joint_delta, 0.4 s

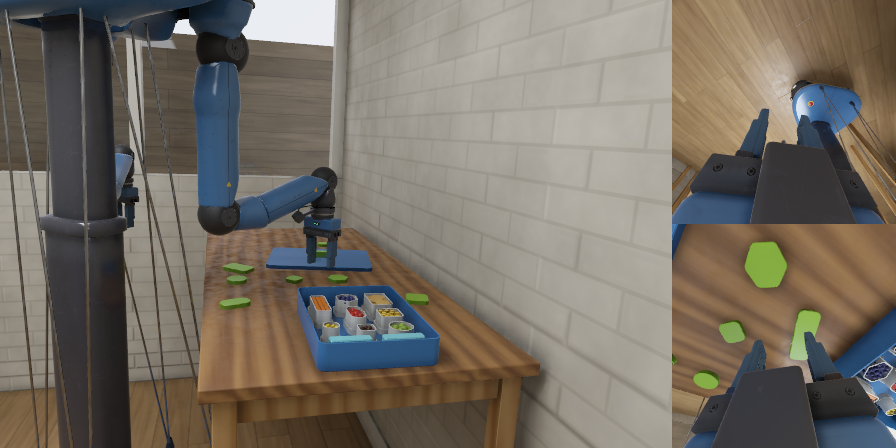R joints 22 -7 116 0 -109 -13, 360 -332 82, 0 0 -100, -16 -99 1, 56. L joints 36 -5 119 0 -114 -36, 329 399 108, 0 0 -100, 0 -100 0, 42. Torso joints 788. Base. Camera -833 -949 434, 89 43 -18, 44 -90 4

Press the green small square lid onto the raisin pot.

R342486478505537637500 B500500500
